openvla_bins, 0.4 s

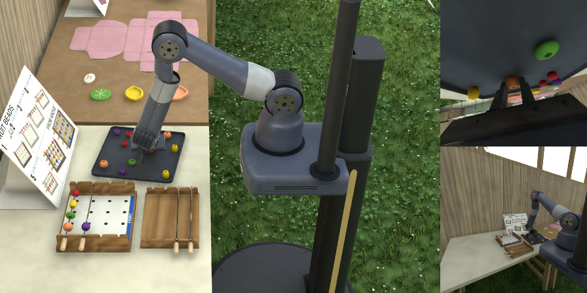R -240 2 2241, -5 15 99, -100 2 -6, 26. Base. Camera 1376, 2 -80 -60

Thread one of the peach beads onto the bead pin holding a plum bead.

125 98 103 104 130 128 0 128 128 128
